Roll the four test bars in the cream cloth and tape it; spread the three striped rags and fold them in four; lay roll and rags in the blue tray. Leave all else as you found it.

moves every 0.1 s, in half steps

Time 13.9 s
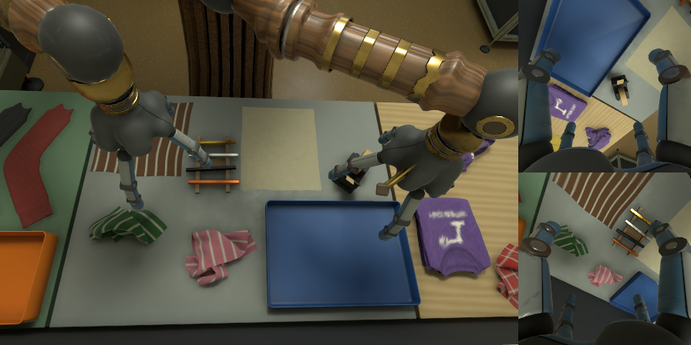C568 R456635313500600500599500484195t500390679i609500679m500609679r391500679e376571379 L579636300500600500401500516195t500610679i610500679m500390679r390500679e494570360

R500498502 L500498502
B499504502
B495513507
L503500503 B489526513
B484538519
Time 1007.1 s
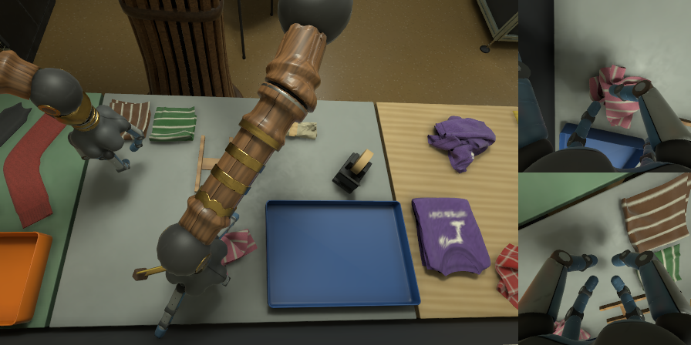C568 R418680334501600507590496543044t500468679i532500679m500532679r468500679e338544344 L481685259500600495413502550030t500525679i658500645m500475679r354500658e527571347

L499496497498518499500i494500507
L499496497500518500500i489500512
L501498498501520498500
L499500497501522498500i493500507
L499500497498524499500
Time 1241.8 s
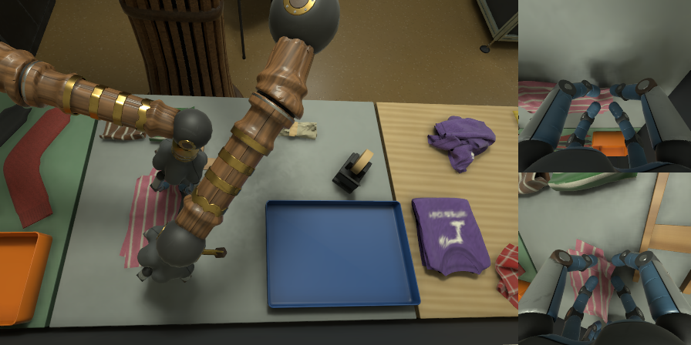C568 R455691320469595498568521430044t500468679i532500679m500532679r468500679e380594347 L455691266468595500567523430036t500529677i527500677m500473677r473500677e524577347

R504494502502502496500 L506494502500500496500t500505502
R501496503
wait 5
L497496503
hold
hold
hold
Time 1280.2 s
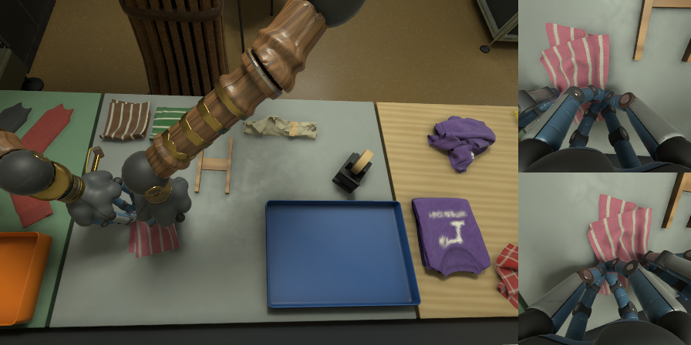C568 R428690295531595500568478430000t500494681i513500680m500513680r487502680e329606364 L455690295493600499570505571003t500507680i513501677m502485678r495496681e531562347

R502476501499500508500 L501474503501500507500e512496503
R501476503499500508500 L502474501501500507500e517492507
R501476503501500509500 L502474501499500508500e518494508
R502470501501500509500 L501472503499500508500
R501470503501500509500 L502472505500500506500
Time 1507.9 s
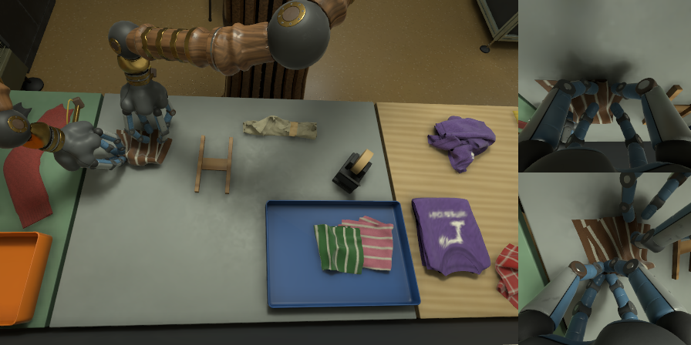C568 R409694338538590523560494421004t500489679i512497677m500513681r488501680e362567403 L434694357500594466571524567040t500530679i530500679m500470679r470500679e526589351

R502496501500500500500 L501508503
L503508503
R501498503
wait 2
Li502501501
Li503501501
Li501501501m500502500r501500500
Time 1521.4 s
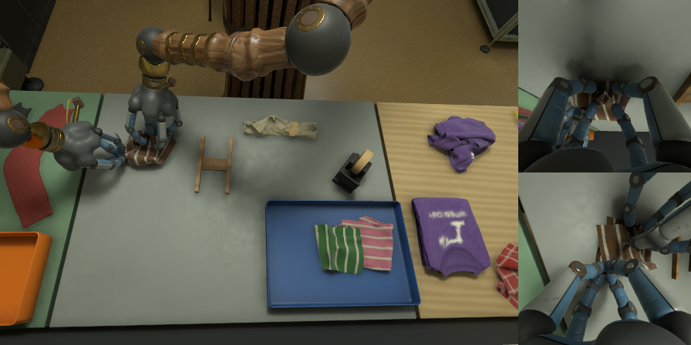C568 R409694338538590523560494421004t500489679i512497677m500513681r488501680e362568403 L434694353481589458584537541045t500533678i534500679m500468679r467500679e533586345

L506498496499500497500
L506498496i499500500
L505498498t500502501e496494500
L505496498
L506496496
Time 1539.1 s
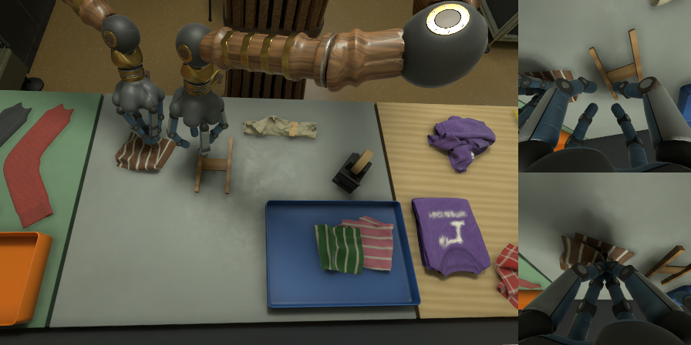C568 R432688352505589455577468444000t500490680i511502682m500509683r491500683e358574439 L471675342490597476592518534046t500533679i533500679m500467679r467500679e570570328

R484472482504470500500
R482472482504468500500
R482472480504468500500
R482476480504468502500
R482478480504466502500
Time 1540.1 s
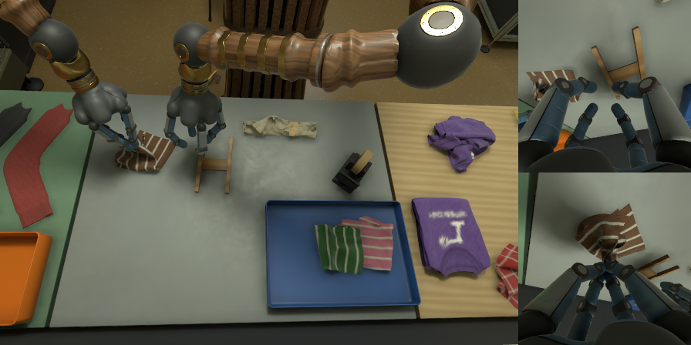C568 R423678341525592469596472493000t500491680i511501683m501509683r491500683e364526402 L469676343489596475593519533046t500533679i533500679m500467679r467500679e568570328

R489494489502478501500e514482471 L472502510495502502500
R491494490502480501500e513490475 L473502508494502504500
R494496489501482503500e508494480 L475504507494502504500
R495498487499482502500e509496478 L477506508495502502500
R496500488500482500500e506500481 L477506508495502502500
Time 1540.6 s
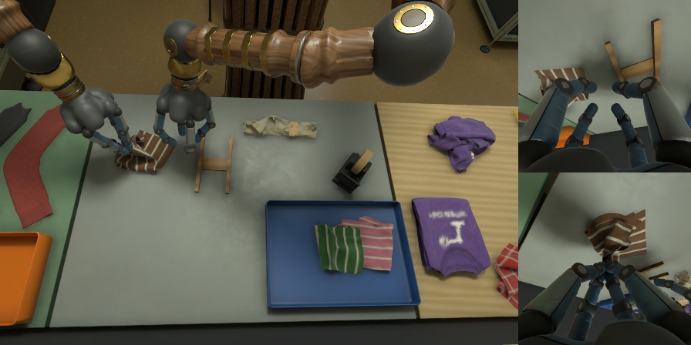C568 R420676337529592475596473511000t500491680i511501682m501509683r491500683e366523399 L462677344487595471593522530046t500533679i533500679m500467679r467500679e560572330

R495500487500478500500 L477508508494502504500
R493500486499472502500 L475510509494502504500e472508510
R493502486500470500500e462584566 L469514511495502502500e467510512
R493500486498472499500e464592565 L468514510495502502500e466514514
R492500488498476499500e478576543 L472518510495500502500e470516514
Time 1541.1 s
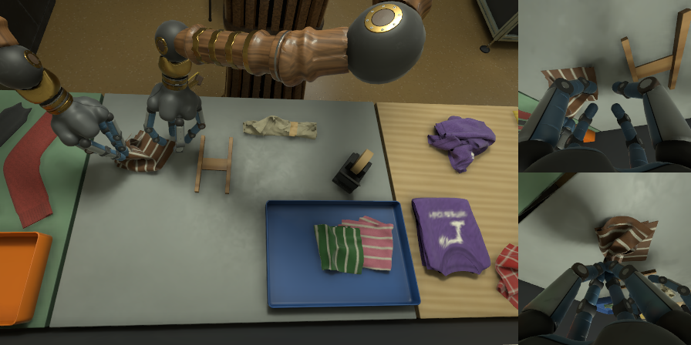C568 R418677332535592484589473535000t500491680i511501682m501509683r491500683e360536408 L453681346484593466593526527046t500533679i533500679m500467679r467500679e552575333

R496500488500482500500e489556521 L476518505494500504500e475516513
R501500492500488500500e494540510 L482516506e480516511
L487512505497500503500e483512510
L491506505
hold
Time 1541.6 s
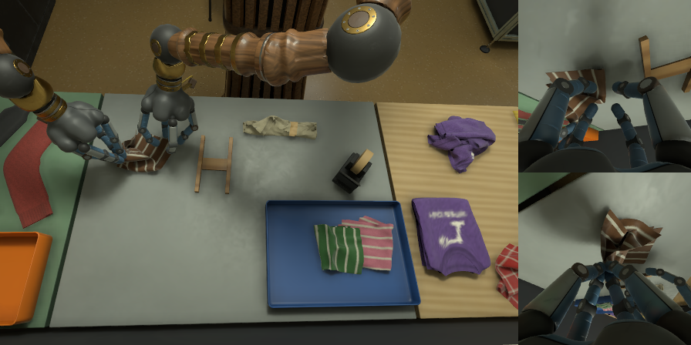C568 R417677330536592487585472544000t500491680i511501682m501509683r491500683e359543411 L448685347482591463592528527046t500533679i533500679m500467679r467500679e547578336

hold
hold
hold
L502500501
L499502502
L495506502
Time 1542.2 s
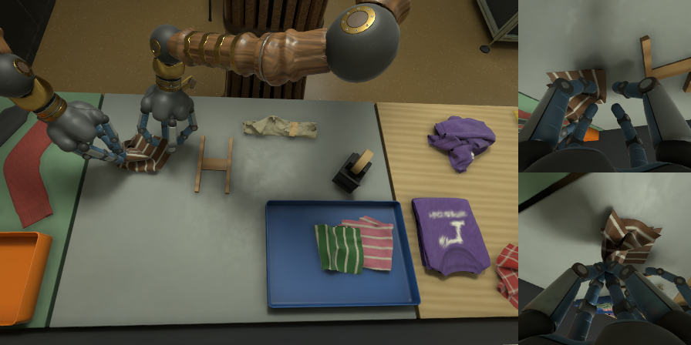C568 R417677330536592487586473544000t500491680i511501682m501509683r491500683e359543411 L447686347482591463592529527046t500533679i533500679m500467679r467500679e547578336

L490510504499496502500
L485516505499494502500
L485520505498494504500
L487518505498492504500
L491516505
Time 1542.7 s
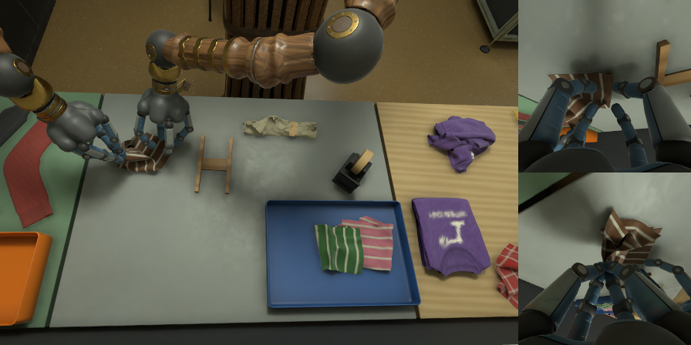C568 R417677331536592487586473544000t500491680i511501682m501509683r491500683e359543411 L443690348483591462590530531046t500533679i533500679m500467679r467500679e543583339

L495514502499496502500
L498514504
L500512504e491502505
L501510503e491502505
L499508502
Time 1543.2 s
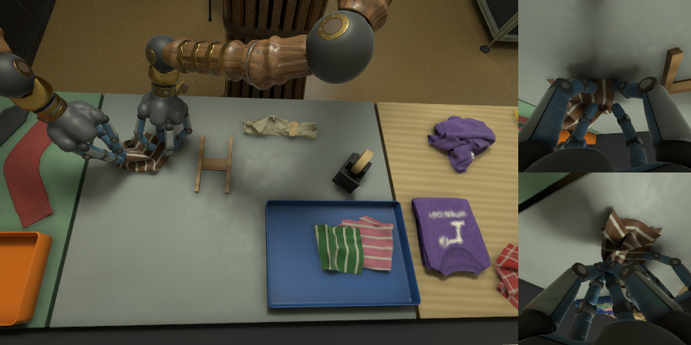C568 R417677330536592487586473544000t500491680i511501682m501509683r491500683e359543411 L442694348483590461589531533046t500533679i533500679m500467679r467500679e541585341

L501506503
hold
Lt500501501
hold
Lt500502501
Lt500501501i499501500m500502500r501500500
Lt500497501i496501500m500505500r505500500
hold
Lt500496501i496500501m500505500r505500500
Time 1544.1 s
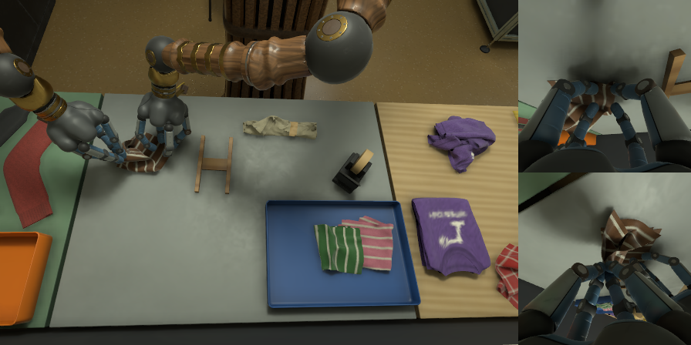C568 R417677331536592487586473544000t500491680i511501682m501509683r491500683e359543411 L442695348483591461589531533037t500528679i529500678m500471679r470500679e541586341

Lt500496500i496500500m500505500r505500500
Lt500495500i495500500m500505500r505500500
Lt500495500i495500500m500506500r505500500
Lt500496500i496500500m500506500r505500500
Lt500495500i495500500m500506500r505500500
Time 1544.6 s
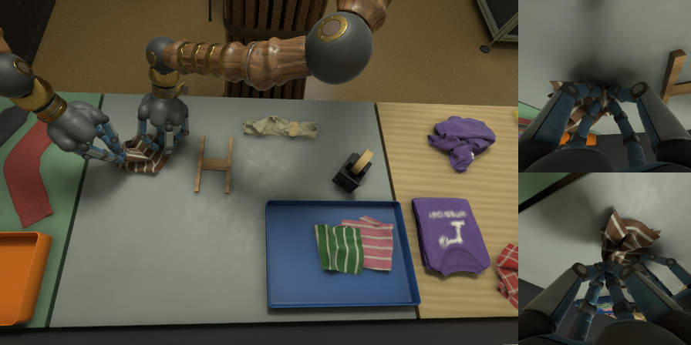C568 R417677331536592487586473544000t500491680i511501682m501509683r491500683e359543411 L442695348483590461589531533024t500521679i523500679m500477679r476500679e541586341

Lt500495500i495500500m500506500r505500500
Lt500495500i495500500m500506499r506500500
Lt500495500i495500500m500506499r506500500
Lt500495500i495500500m500506500r506500500
Lt500495500i494500500m500505500r506500500
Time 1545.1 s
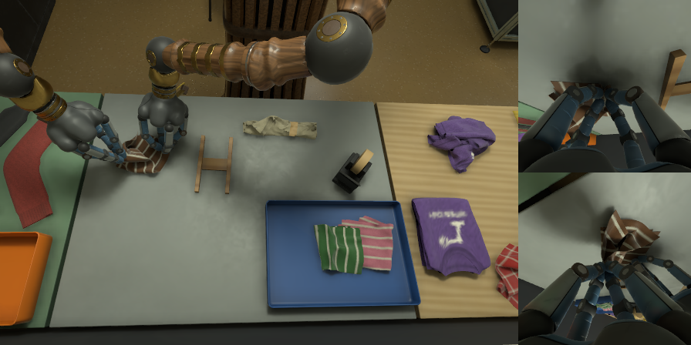C568 R417677331536592487586473544000t500491680i511501682m501509683r491500683e359543411 L442695348483590461589531533008t500514679i516500679m500486679r484500679e541586341

Lt500495500i494500500m500506500r506500500
Lt500494499i493501499m500507500r507500499
Lt500492499i491501498m500508501r509500500
Lt500491499i495501498m499510499r510500500
Lt500490498i495502497r511500498
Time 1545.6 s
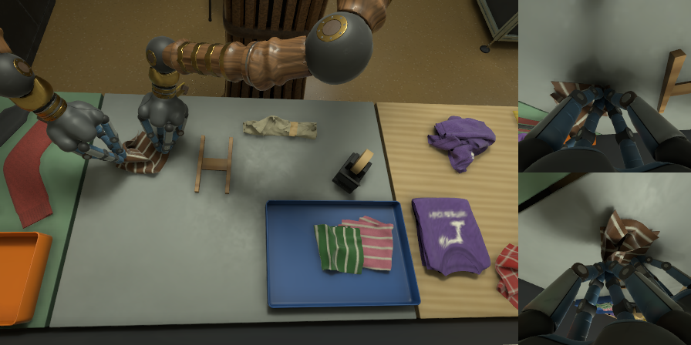C568 R417677331536592487586473544000t500491680i511501682m501509683r491500683e359543411 L442695348483590461589531533001t500511682i515498682m501490684r488500684e541586341

Lt500486492i480502490m499520490r521500491
Lt500477485i467502480m499534480r535500480
Lt500470478i456502469m499546468r547500468
hold
L501500503i458502469r546500468
L500500504
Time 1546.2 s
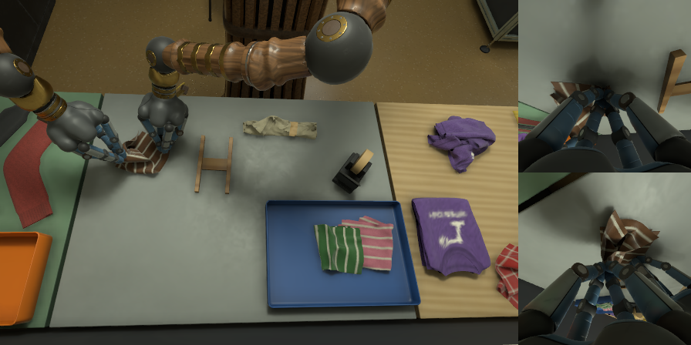C568 R417677331536592487586473544000t500491680i511501682m501509683r491500683e359543411 L442695348483590461589531533000t500509681i513498682m501493683r491500684e541586341

L501500507
L501500509
L499502508
L499502508501502503500
L501502509
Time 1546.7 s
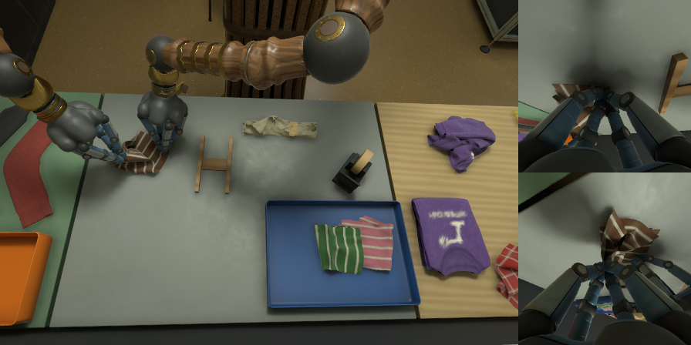C568 R417677331536592487586473544000t500491680i511501682m501509683r491500683e359543411 L441695349482590461589531532000t500509681i513498682m501493683r491500684e541586341

L501504507
L501504507
L499504508
L499504508
L501506509
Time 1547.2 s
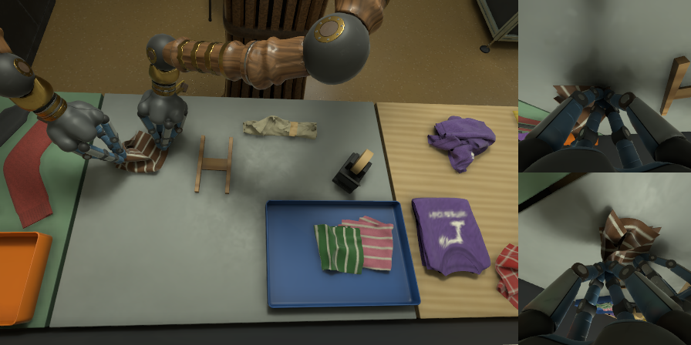C568 R417677331536592487586473544000t500491680i511501682m501509683r491500683e359543411 L441696351481590462589532532000t500509681i513498682m501492683r491500684e541587342

L501506509
L501506509501502503500
L501508507
hold
hold
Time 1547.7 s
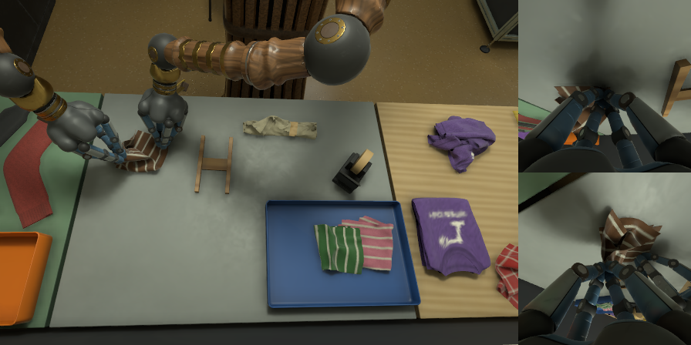C568 R417677331536592487586473544000t500491680i511501682m501509683r491500683e359543411 L440696352480590462589533531000t500508681i513498682m501492683r490500684e541588342

hold
R501498503500498500500 L503500503501500498500
R500494504 L504494502501502498500
R500492504500498500500 L503486499499506497500e495482496
R500490506500496500500 L505476498499506497500
R499488508499494502500 L504472500500506496500
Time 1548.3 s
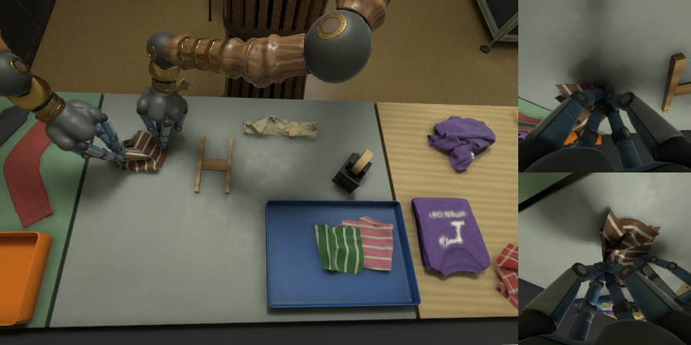C568 R416676331537592488585472545000t500491680i511501682m501509683r491500683e359543412 L441693352480591463591532528000t500509681i513498682m501492683r491500684e541584340

R497488507 L507472499500506496500
R497488507500496500500 L507472499500506496500
R499488508 L507472499501508498500
R496488509500494500500 L505470498501516498500
R494488510500492500500 L510470498501522498500e518468484
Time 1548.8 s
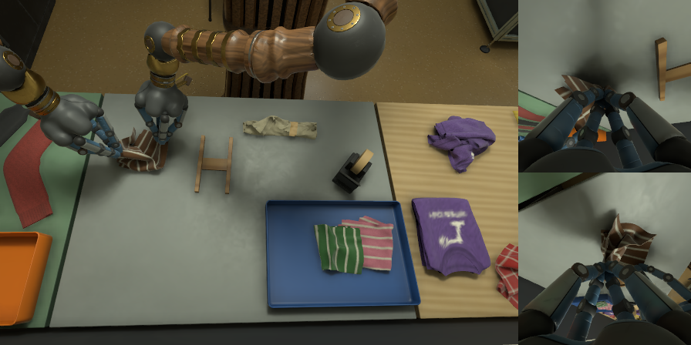C568 R415674333537592489583473548000t500491680i511501682m501509683r491500683e358541415 L442687351480591464593529522000t500509681i513498682m501492683r491500684e543579338

R493486512500492500500 L514470497503526499500e523464481
R492486514500492500500 L516468498503526499500
R490484513500492500500 L519468497501526498500
R488484514500492500500 L519470497501526498500
R488486514500494500500 L517472496503524499500
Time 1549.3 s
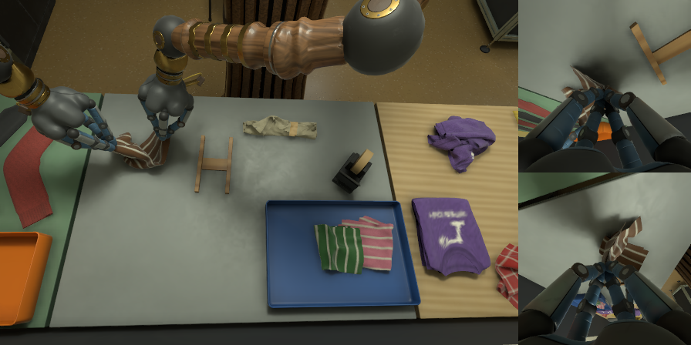C568 R412670336538592492579473555000t500491680i511501682m501509683r491500683e358540420 L446678350473592471596527497000t500509681i513498682m501492683r491500684e552570332

R490488513500494500500 L514474497503520499500
R494490510500494500500 L513478499503516499500
R494492508e501498503 L511484500501512498500e506476496
R498494506 L506492500e501488498
Le500500500
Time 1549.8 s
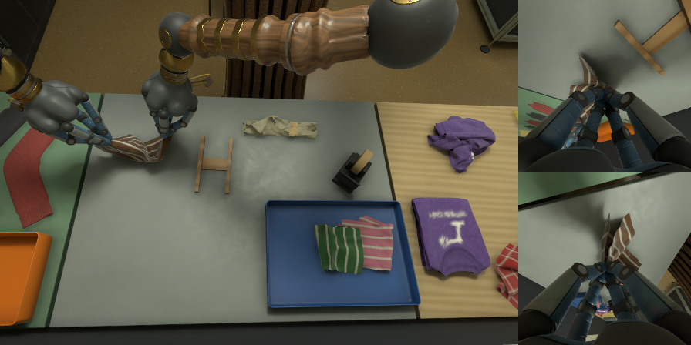C568 R409668338538592493577473558000t500491680i511501682m501509683r491500683e357539422 L448673349471593476595526484000t500509681i513498682m501492683r491500684e556564330

hold
L502498501500500500500
hold
hold
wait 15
R503492508499498502500 L509488504500506500500
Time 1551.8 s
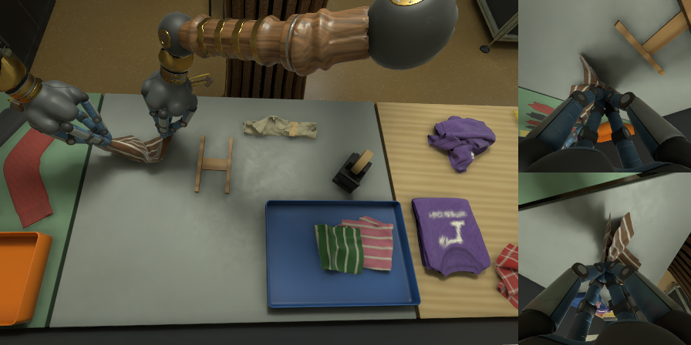C568 R409668338538592493577473558000t500491680i511501682m501509683r491500683e357539422 L448673350471593477595526484000t500509681i513498682m501492683r491500684e556564330

R503484514499496502500 L515478506500514500500
R502476520500494500500 L520470510500522500500
R504474526500492500500 L522466514501526498500e521462491
R507474531499492502500 L526464515501528498500e525458491
R506474533499492502500 L527464518503530499500e527458492
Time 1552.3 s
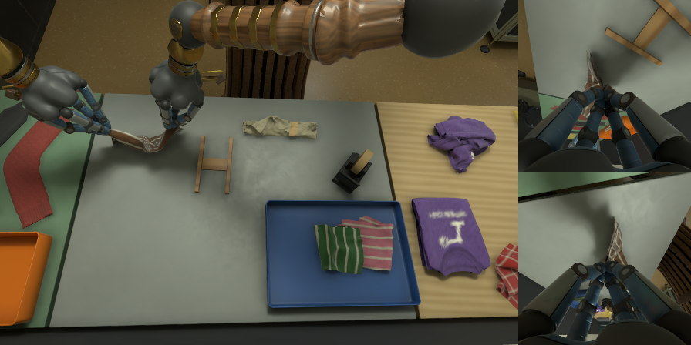C568 R410662345537593495573474563000t500491680i511501682m501509683r491500683e358534427 L454665353467593484590525463000t500509681i513498682m501492683r491500684e563556328

R505478535500492500500e502482516 L529470519503528499500e528462494
R506482537502492501500e500484520 L530474521501528498500
R507486540501492503500e500488520 L529482525501524498500
R510492543e501490524 L529488529501520498500
R512492550500496500500e502488527 L529488534501518498500
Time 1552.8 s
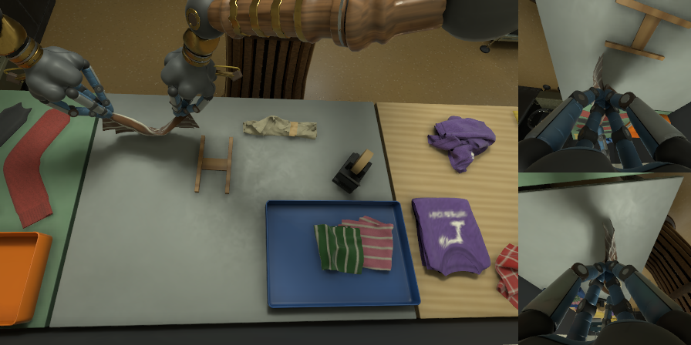C568 R412659355536593498570475567000t500491680i511501682m501509683r491500683e358528433 L461659359466594492579524444000t500509681i513498682m501493683r491500684e570547326

R514492556500494500500e503488529 L531488539501518498500
R515492558e505486530 L531490545501518498500
R517494559502496501500 L531494550501518498500
R515496558502494501500 L529494549501518498500
R516498556500494500500e505488530 L528496548501518498500
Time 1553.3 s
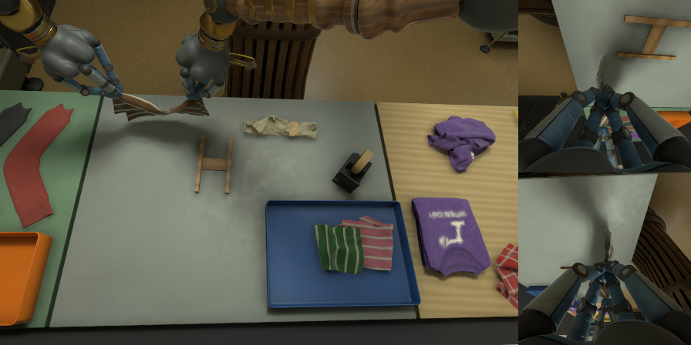C568 R415657369536593499567475570000t500491680i511501682m501509683r491500683e360523443 L468657370466594497570524433000t500509681i513498682m501493683r491500684e573544326

R517500557 L525500549500512500500
R520502560 L523504555e491512501
R522504561 L523506559e484518502
R521504559 L520506560e482522501
R519504549 L516506550e482516501
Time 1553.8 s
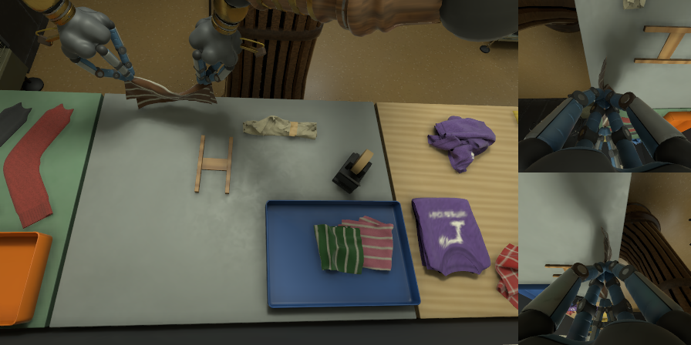C568 R420658386536593499566475571000t500491680i511501682m501509683r491500683e362520453 L474659386466594499566524429000t500509681i513499682m501493683r491500684e571547326

R515506537 L513506538e484516502
R509502519 L508502523
hold
hold
hold
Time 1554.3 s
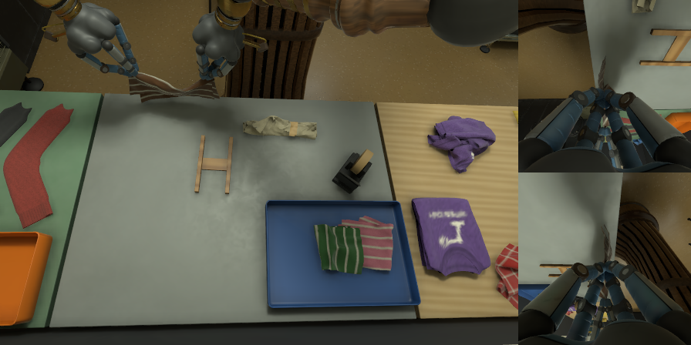C568 R421659389536593500566475571000t500491680i511501682m501509683r491500683e362520455 L476659390466594499567524429000t500509681i513499682m501493683r491500684e569550326

hold
hold
R501500503499500502500
hold
hold
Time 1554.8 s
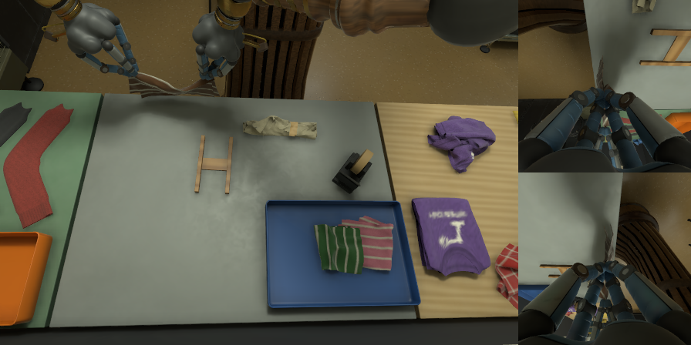C568 R421659389535594500566475571000t500491680i511501682m501509683r491500683e362520455 L476659390466594499567524429000t500509681i513499682m501493683r491500684e569550326

hold
hold
hold
hold
hold
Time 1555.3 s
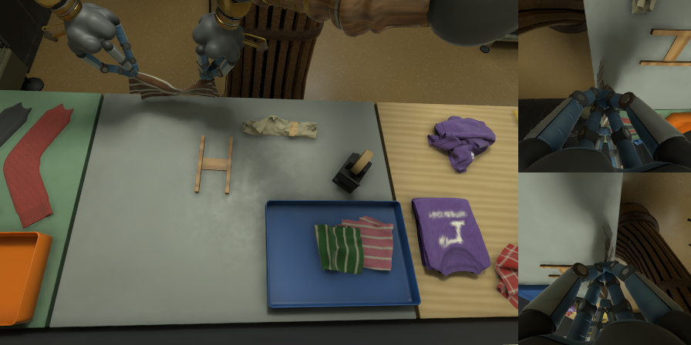C568 R421659389535594500566475571000t500491680i511501682m501509683r491500683e362520455 L476659390466594499567524429000t500509681i513499682m501493683r491500684e569550326

hold
hold
hold
hold
hold
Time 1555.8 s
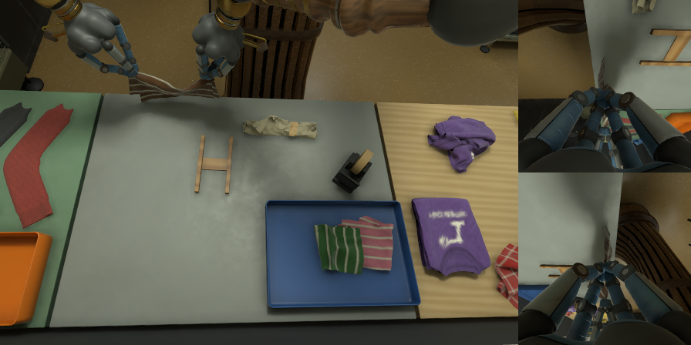C568 R421659389535594500566475571000t500491680i511501682m501509683r491500683e362520455 L476659390466594499567524429000t500509681i513499682m501493683r491500684e569550326

hold
hold
hold
hold
hold
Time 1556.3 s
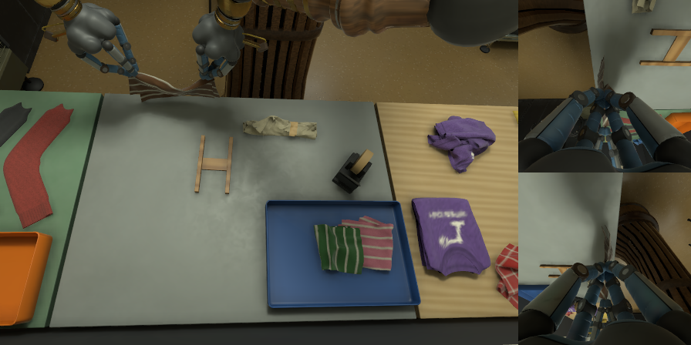C568 R421659389535594500566475571000t500491680i511501682m501509683r491500683e362520455 L476659390466594499567524429000t500509681i513499682m501493683r491500684e569550326

hold
hold
hold
hold
hold
R504508512 L504510512
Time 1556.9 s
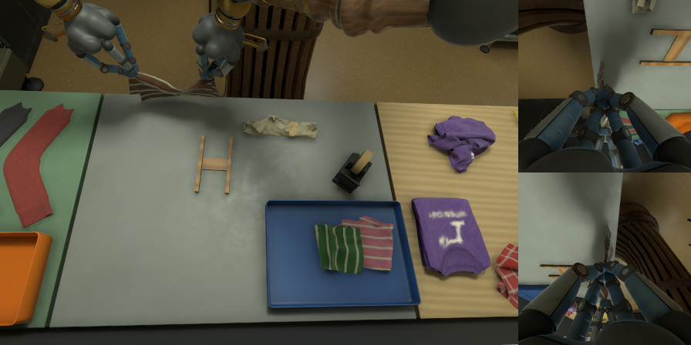C568 R421659389535594500566475571000t500491680i511501682m501509683r491500683e362520455 L476659390466594499567524429000t500509681i513499682m501493683r491500684e569550326

R504518521 L504520521
R503524523 L505526524
R501528518e490524498 L506528518
R502530505 L507530505
R501528492 L505530493500500500500
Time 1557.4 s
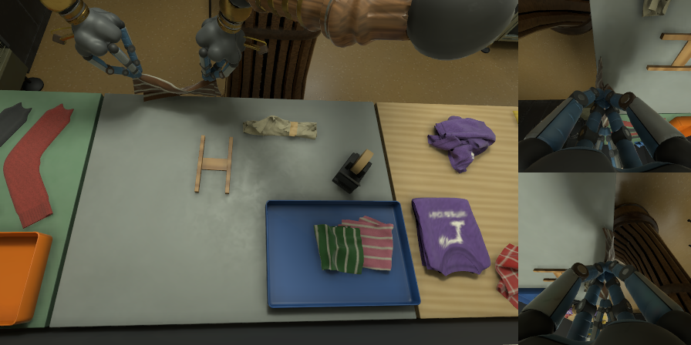C568 R421665393535594500566475571000t500491680i511501682m501509683r491500683e361525456 L476665394466594499566524429000t500509681i513499682m501493683r491500684e567557327

R502528484 L505530483
R502526479 L502526479
R503528477 L503528477e507506499
R501528477 L503528477
R502526475 L502526475
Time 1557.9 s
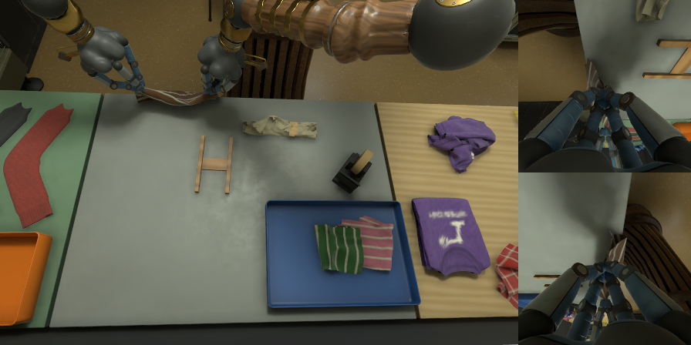C568 R421675387535593500566475571000t500491680i511501682m501509683r491500683e358534449 L477675387466594499566524429000t500509681i513499682m501493683r491500684e569560327

R503526473 L503528471
R503526471 L503528471
R502526470 L502526470
R503524473 L501524472
R502522475e497524464 L502522475
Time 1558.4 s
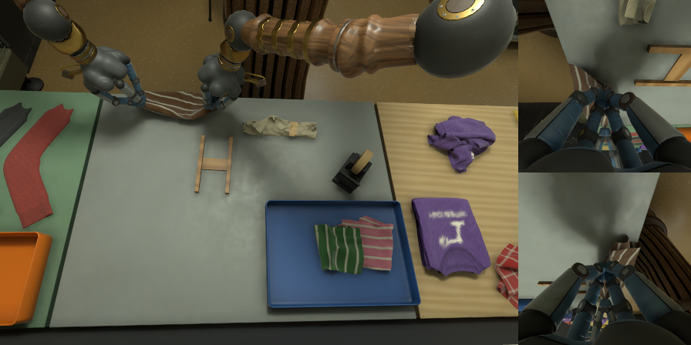C568 R422682379536593500566475571000t500491680i511501682m501509683r491500683e356543442 L477682379466594499566524429000t500509681i513499682m501493683r491500684e572563326

R502522475 L503522477
R502520475 L504520476e500498500
R503520477 L502520475
R502518479 L501520477500500500500
R502520479504498502500 L502520479504502500500
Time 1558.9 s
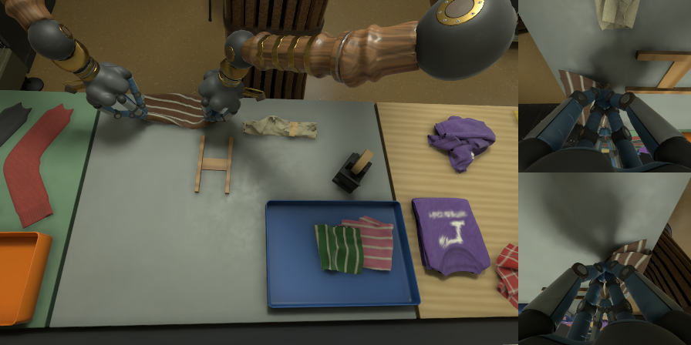C568 R422688372535593500566475571000t500491680i511501682m501509683r491500683e356549434 L477689372466594500567524429000t500509681i513499682m501493683r491500684e573564326

R501518477508496501500 L502518479508502501500
R503518477509496499500 L503518477511502500500
R505518478509498499500 L505518478509504499500
R502514484508498501500 L501514483506504500500
R500510489506498502500 L500510489506502500500e500502500
